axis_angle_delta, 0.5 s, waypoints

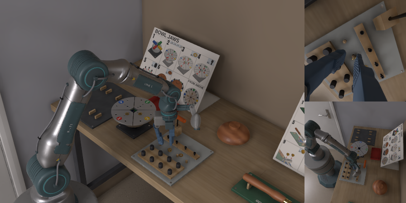R 333 -420 47, 0 -3 -100, 7 -100 3, 24. Base. Camera -977 -443 1202, 81 6 -59, 6 -100 -1

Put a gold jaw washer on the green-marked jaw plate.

position: -0.5 0.4 0.0; rotation: -0.04 -0.02 1.00 52.6
base: 0.0 0.0 0.0
